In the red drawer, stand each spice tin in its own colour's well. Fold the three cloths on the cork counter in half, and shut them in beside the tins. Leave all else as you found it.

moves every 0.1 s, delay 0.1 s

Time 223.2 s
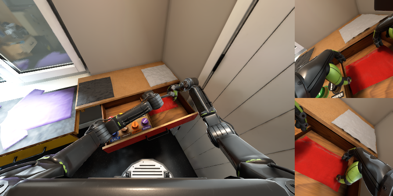C551 R547644374492599491464505593057t515511624i524582625m507583626r490540566l479539560e579607283 L505635356505597523534520408056t515489624i524418625m507418625r490460566l479461559e443609288 E500550

R501487497507500503500 L497473508512508503500
R501489497507500503500 L497474513512509503500e484490509
R502490497507500504500 L496476516512509503500
R502489497507500504500 L496478520512509503500
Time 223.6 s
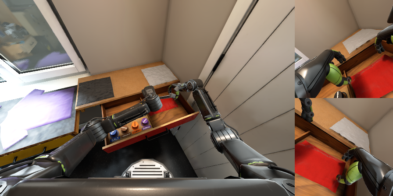C551 R548639373487599502464494593057t515511624i524582625m507583626r490540566l479539560e582609278 L504624362504592540521538410056t515489624i524418625m507418625r490460566l479461559e437605291 E500550

R502490496507500503500 L496483521512510502500
R501490497507500503500 L496490523511510501500
R501491497507500503500 L497496524510509501500
R501492496507500503500 L499499529508509500500e492491506
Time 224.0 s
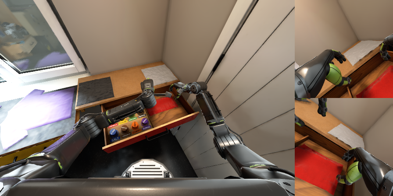C551 R548635373482598512465482592057t515511624i524582625m507583626r490540566l479539560e584612274 L503618372508584554507553416056t515489624i524418625m507418625r490460566l479461559e432602293 E500550

R502492496508500503500 L500500535507510499500e495489509
R501493496508500503500 L502500540507510499500e501488510
R501493497507500503500 L503501541507510499500e507488510
R501493497507500503500 L504500541507510499500e512488511
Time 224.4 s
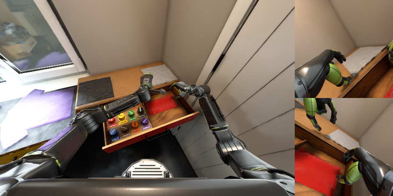C551 R549632372478595523466470589057t515511624i524582625m507583626r490540566l479539560e586614268 L504618388516578561496562422056t515489624i524418625m507418625r490460566l479461559e432597297 E500550

R501494496508500503500 L504500539507509499500e517490510
R501494495508500503500 L504500535507509499500e520492508
R501494496507500503500 L503501530507509499500e523495505
R501495496507500503500 L501507523506506499500e527500501
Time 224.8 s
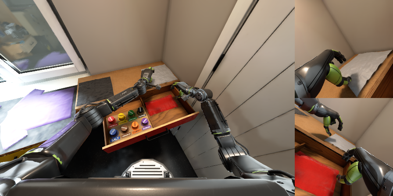C551 R549630371474590534467459585057t515511624i524582625m507583626r490540566l479539560e587616263 L505618405526571565486569429056t515489624i524418625m507418625r490460566l479461559e439593300 E500550

R501495497506500502500 L501513516503503499500
R501497497505500502500 L501517509
R500497497504500501500 L500517504e523501498
L500512501500500500500e513499499
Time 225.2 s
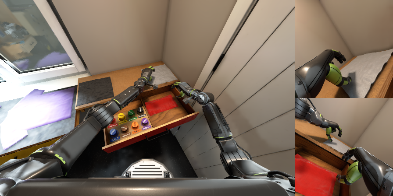C551 R550629370471586541469451581057t515511624i524582625m507583626r490540566l479539560e587617259 L506625411529569566484572432056t515489624i524418625m507418625r490460566l479461559e451594299 E500550

R499498499 Le505499500
hold
Lt500502500
hold
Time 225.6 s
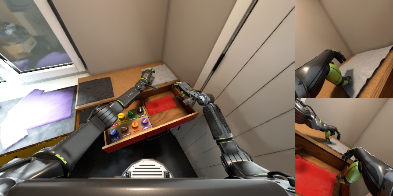C551 R550628370471586542469450581057t515511624i524582625m507583626r490540566l479539560e587617260 L506627412529569566483572432054t515487624i524418625m507418625r490460566l479461559e452594300 E500550

L499499498t499503500
L499500498
L497500496e494501500
L495500493t499504500e487503499
L492499490e482508496
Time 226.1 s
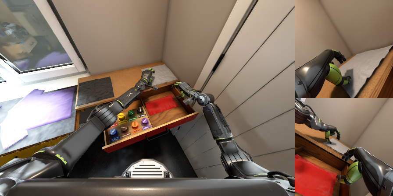C551 R550628370471586542469450581057t515511624i524582625m507583626r490540566l479539560e587617259 L505627411529569566483572433053t515486624i524418625m507418625r490460566l479461559e449595300 E500550

L490499488t499506500
L489499486
L488500485
L488500485t499507501
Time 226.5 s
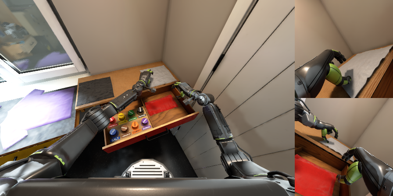C551 R550628370471586542469450581057t515511624i524582625m507583626r490540566l479539560e587617259 L502627406529569566484572433054t515487624i524418625m507418625r490460566l479461559e440598297 E500550

L488500485
L489501485
L488501485t499508500
L488501485
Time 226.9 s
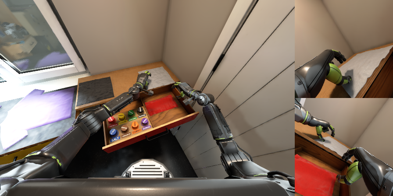C551 R550628370471586542469450581057t515511624i524582625m507583626r490540566l479539560e587617259 L498627401529569567484572433054t516487625i524418625m507418625r490460566l479461559e431600295 E500550

L488501485t498509499
L489501486
L489501487t498509499
L491502489t498509499
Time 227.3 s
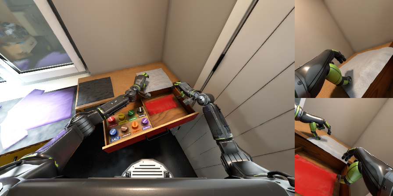C551 R550628370471586542469450581057t515511624i524582625m507583626r490540566l479539560e587617260 L493626395529568567484572433055t515488624i524418625m507418625r490460566l479461559e424602292 E500550

L493502492
L496502495
hold
L498501498
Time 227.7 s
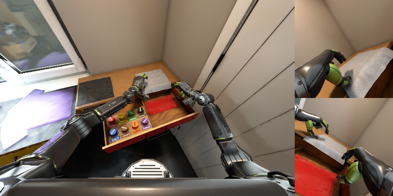C551 R550628370471586542469450581057t515511624i524582625m507583626r490540566l479539560e587617260 L492627394530569567484572433055t515488624i524418625m507418625r490460566l479461559e422602290 E500550

hold
Lt497510500
hold
R499499500501500501500t500492500i500508500m500507500 L499500498
R498499502502500501500 L499498497
R496500505503500501500 L499495496t498509500
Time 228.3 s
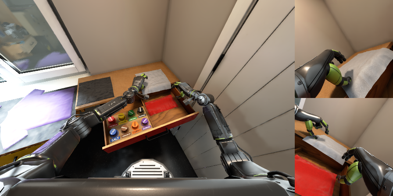C551 R550628371470585543469449580068t515505624i524588626m507588626r490540566l479539560e587617260 L492626393529569567484572433057t514490624i524418625m507418625r490460566l479461559e421602290 E500550

R494501507505500502500 L500492494500498500500
R494501509507500502500 L502490492500495500500
R494502510507500502500 L504491489501490500500t501499500
R494502511507500503500 L505493487501487500500t502493500
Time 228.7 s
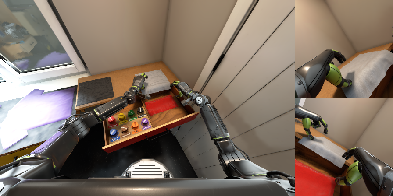C551 R548629375468580550471441575072t515503624i524590625m507590626r490540566l479539560e585618261 L493623390524568569489572432064t513497624i524418625m507418625r490460566l479461559e422602290 E500550

R494503512507501503500e492501505 L505496484501485500500t502492500
R494504512507500503500e493501507 L505496484501484500500
R494505512507500502500 L506498484501485500500
R495505512506500502500 L506501485501485500500
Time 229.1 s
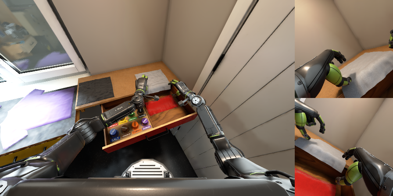C551 R545631381465573558474432569072t515503624i524590625m507590626r490540566l479539560e583618264 L495622384508568573504573432057t515489624i524418625m507418625r490460566l479461559e429608287 E500550

R495505511505500502500 L506504485501485500500
R495505511505501502500 L506508485501485500500
R494507511 L506510487501485500500
R494506512502500500500 L504512491501487500500
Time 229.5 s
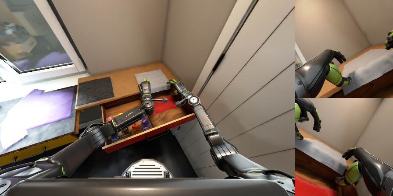C551 R543634387463568563476427564072t515503624i524590625m507590626r490540566l479539560e578618267 L497626378491567574519574436056t515489624i524418625m507418625r490460566l479461559e442613283 E500550

R494505512502500500500 L502513495500492500500
R494505512502500500500 L500515498500496500500e510499500
R494503512 L499516500
R494501512 L499515502
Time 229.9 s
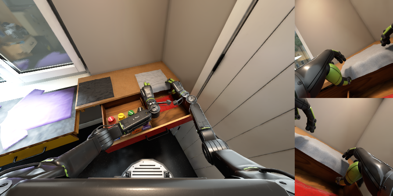C551 R541636392462566565476426562072t515503624i524590625m507590626r490540566l479539560e570617273 L497632377485566574524575438056t515489624i524418625m507418625r490460566l479461559e447613283 E500550

R494500513 L498513504
R494499513500500500500 L496508508
R494499512 L495503511
R494499511 L495500512
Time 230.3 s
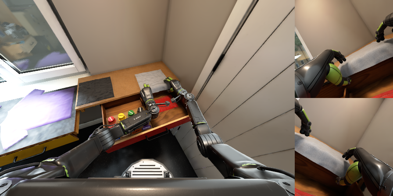C551 R538637398462566565476426562072t515503624i524590625m507590626r490540566l479539560e566614279 L496637380485566573524575438056t515489624i524418625m507418625r490460566l479461559e448612283 E500550

R496499508 L495498510
R496498505 L496498507
hold
hold
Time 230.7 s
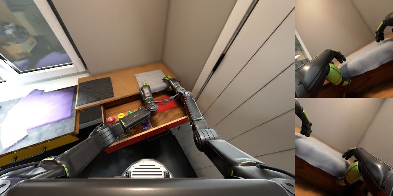C551 R537637401462566565476426562072t515503624i524590625m507590626r490540566l479539560e563612282 L495637384485566573524574438056t515489624i524418625m507418625r490460566l479461559e449611285 E500550

hold
hold
R504496493t500504500i500498500m500498500 L500498495
R507494487t500507500i500495500m500495500 L502497491
R507495485t500507500 L504497488
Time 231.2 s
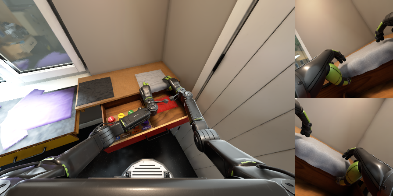C551 R539636399462566565476426563069t515505624i524589625m507589626r490540566l479539560e566614279 L495636382485566573524574438056t515489624i524418625m507418625r490460566l479461559e448612284 E500550

R505496487i500495500m500495500 L504498487
R503498489t500504500i500499500m500498499 L503500487
R502500490t500510500i500496500m500495499r500501498l500501498 L503502489
R501503492t500504500i500498500m500498500r500501500l500501500 L502504492
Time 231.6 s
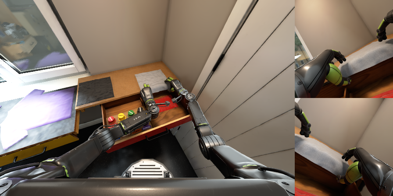C551 R541635394462566565476426563057t515512624i524584625m507583625r490540566l479539560e570617274 L497637377485566573524574438056t515489624i524418625m507418625r490460566l479461559e448614282 E500550

R501504495t500497500i500499500m500500501r500500501 L502505495
R500504498l500500501 L500505498
R499504499t500496500m500501500 L499504499
R499502499 L499502499
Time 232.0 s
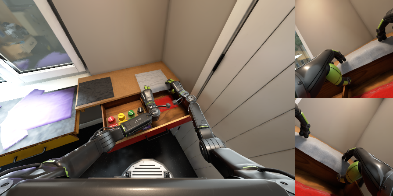C551 R541638393462566565476426563056t515512624i524582625m507582626r490540566l479540560e569617273 L497639376485566573524574438056t515489624i524418625m507418625r490460566l479461559e449614281 E500550

hold
hold
hold
Rm499499500
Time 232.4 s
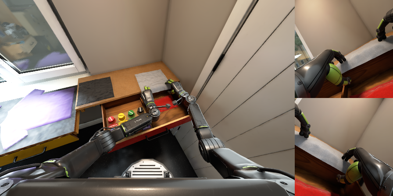C551 R541638393462566565476426562057t515511624i524582625m507583625r490540566l479539560e568618273 L498640376485566573524574438056t515489624i524418625m507418625r490460566l479461559e449615281 E500550

Rm499498500
hold
Rm500498500
R499499500 L499499500
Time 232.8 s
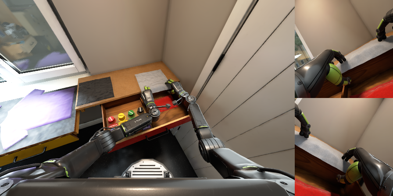C551 R541638393462566565476426562057t515511624i524582625m506583625r490540566l479539560e569618273 L498640376485566573524574438056t515489624i524418625m507418625r490460566l479461559e449615281 E500550

R499499501 L499500500
R499500502m500498500 L499500501
R498500503 L498500503
R497500505 L497499505
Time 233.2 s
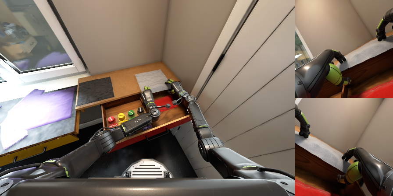C551 R541638394462566565476425562056t515511624i524582625m506582625r490540566l479539560e568617275 L497640377485566573524575438056t515489624i524418625m507418625r490460566l479461559e449614281 E500550

R496500507 L497499506
R495500507 L497499506
R496500506 L497499505
R497500504 L497499503m500500501
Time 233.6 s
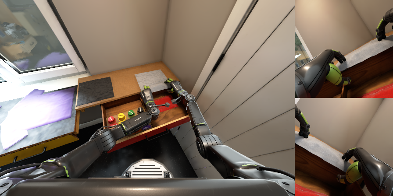C551 R540638396462566565476425562056t515511624i524582625m506582625r490540566l479539560e566615278 L496640379485566573524574438056t515489624i524418625m507418625r490460566l479461559e449613282 E500550

hold
L499499500
hold
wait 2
R499497499 L499496500m499501500
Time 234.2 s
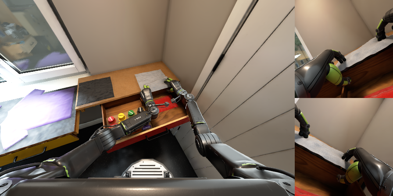C551 R540638397462566565476425562056t515511624i524582625m506582625r490540566l479539560e565615278 L496640380485566573524575438056t515489624i524418625m507417626r490460566l479461559e449613283 E500550

R499495500 L499494500
R498494502 L498493502
R497493504m500500501 L497493503
R497494505m500501500 L497494505m501500500e498495506
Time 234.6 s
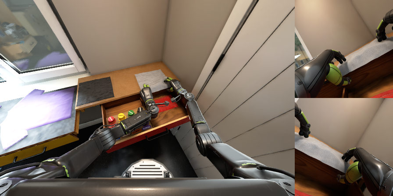C551 R539637398462566565476426563056t515511624i524582625m506581626r490540566l479539560e566614279 L496638381485566573524574438056t515489624i524418625m506418626r490460566l479461559e449613283 E500550

R496494506 L497496506
R497496505 L497496506
R497497503 L497497504
R498497501
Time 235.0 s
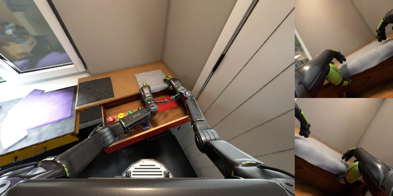C551 R538636401462566565476426563056t515511624i524582625m506582625r490540566l479539560e565613281 L495636383485566573524574438056t515489624i524418625m507418626r490460566l479461559e448611285 E500550

hold
L500499499
R500499499
hold
hold
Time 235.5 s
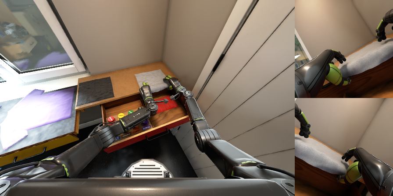C551 R538635401462566565476426563056t515511624i524582625m506582625r490540566l479539560e565613281 L495636384485566573524574438056t515489624i524418625m507418626r490460566l479461559e448611285 E500550

R498499500 L498499501
R498499501 L498499503
R498498502 L497499504
R499498502 L498498503
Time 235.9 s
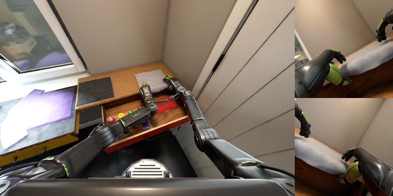C551 R538635401462566565476426562056t515511624i524582625m506582625r490540566l479539560e564612282 L494637385485566573524574438056t515489624i524418625m507418626r490460566l479461559e449611285 E500550

R499498501
hold
hold
L499499499
hold
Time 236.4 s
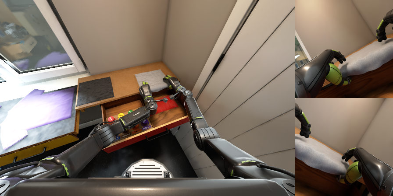C551 R538635402462566565476426562056t515511624i524582625m506582625r490540566l479539560e563612283 L494636385485566573524574438056t515489624i524418625m507418626r490460566l479461559e449610286 E500550

R500496498 L499496499
R500493497 L500493497
R501492496 L500492496
R501492495 L501493495
R501491495e510501496 L501492495
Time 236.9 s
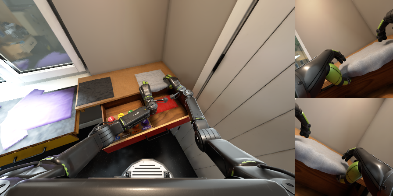C551 R538633401462566565476426562056t515511624i524582625m506582625r490540566l479539560e566613281 L494634384485566573524574438056t515489624i524418625m507418626r490460566l479461559e448611285 E500550

R501491495e511501496 L501491495
R501491495e509501497 L500491495
R500492496e506500497 L500492496
R499492496 L500493497
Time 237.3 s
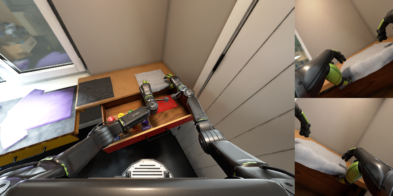C551 R539630400462566565476426563056t515511624i524582625m506582625r490540566l479539560e570613280 L495631383485566573524574438056t515489624i524418625m507418626r490460566l479461559e447611285 E500550

R500493497 L500494498
L499496498
R499497499 L499498499
R499498499
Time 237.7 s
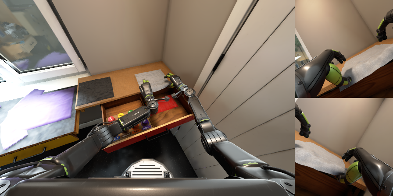C551 R539628399462566564476426563056t515511624i524582625m506582625r490540566l479539560e571613279 L495629382485566573524574438056t515489624i524418625m507418626r490460566l479461559e447611285 E500550

hold
hold
hold
hold
R500500497t500504500i500497500m500496500 L501497495501500500500
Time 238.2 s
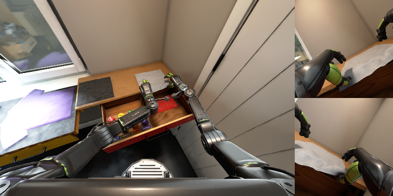C551 R539628399462566564476426563056t515511624i524582625m506582625r490540566l479539560e571613279 L495629382485566573524574438056t515489624i524418625m507418626r490460566l479461559e447611285 E500550

R500502496t500505500i500495500m500495500 L502496491502500500500
R501502496t500505500i500495500m500495500 L503500488503500501500
R500500497t500504500i500495500m500495500 L503504488504500502500
R500499498t500504500i500495500m500495500 L503508490504500502500
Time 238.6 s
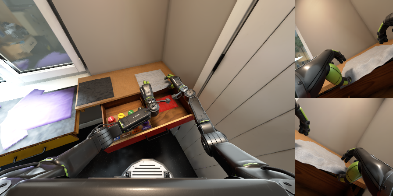C551 R539629398462566564476426563045t515516624i524577626m506576625r490540566l479539560e572614278 L497629378484563576522577441056t515489624i524418625m507418626r490460566l479461559e447613283 E500550

R500500498t500504500i500495500m500495500 L502510491505500501500
R500501497t500504500i500495500m500495500 L502511493505500501500
R500501497t500504500i500495500m500495500 L502512495504500501500
R500500497t500504500i500495500m500495500 L500511499503500501500
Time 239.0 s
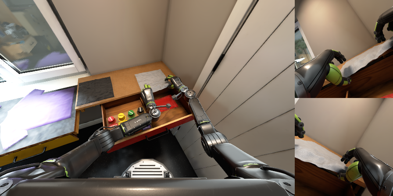C551 R540630397462566564476426563034t515521624i524570626m506569625r490540566l479539560e572614277 L498634376483558580521581446056t515489624i524418625m507418626r490460566l479461559e448614281 E500550

R500501497t500504500i500494500m500495500 L499510502503500501500
R500501497t500504500i500494500m500495500 L497507505
R500501497t500504500i500494500m500495500 L496504507
R500501497t500504500i500494500m500495500 L496501509e501493509
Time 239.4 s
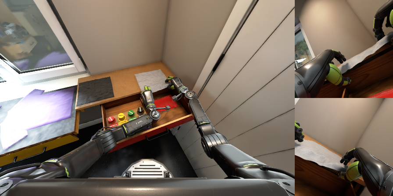C551 R540631396462566564476426563022t515526624i524563626m506563625r490540566l479539560e572615276 L497638378482555581520583448056t515489624i524418625m507418626r490460566l479461559e450614282 E500550

R500501497t500504500i500494500m500495500 L496499510e500491511
R499501497t500504500i500494500m500495500 L495498510e500492510
R499500497t500505500i500494500m500495500 L495498509e500493508
R500500497t500505500i500494500m500495500 L496497507
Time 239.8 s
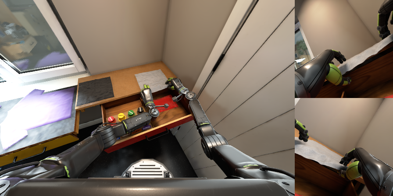C551 R540632395462566564476426563011t515531624i524555626m506557626r490540566l479539560e571615275 L495638382482555581520583448056t515489624i524418625m507418626r490460566l479461559e450610286 E500550

R501501497t500505500i500493499m500495500 L497497505
Rt500505500i500493499m500495500
R499500498t499505500m500494499 L499498501
Rt499505500m500493499
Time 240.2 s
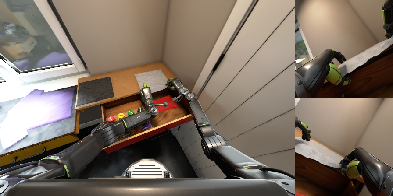C551 R541632395462566565476425562000t515536625i524548625m506553627r490540566l479539560e571616275 L494638384482555581520583448056t515489624i524418625m507418626r490460566l479461559e450610287 E500550

Rt500506500m500497499
Rt500507499
Rt501509499
Rt501508498i499497499m499494497
Rt502515494i497493497m499490495r500500498l500500498
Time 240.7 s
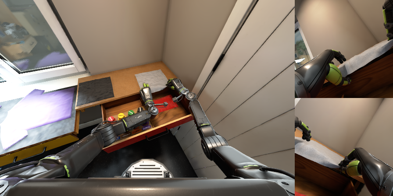C551 R541632395462566565476425562000t514539626i525548625m507554627r490540566l479539560e571616275 L494638384482555581520583448056t515489624i524418625m507418626r490460566l479461559e450609287 E500550

Rt503522491i496490496m499486493r500500497
Rt503523490i496489495l501500497
Rt503522491r500500497
Rr500500497l501501498
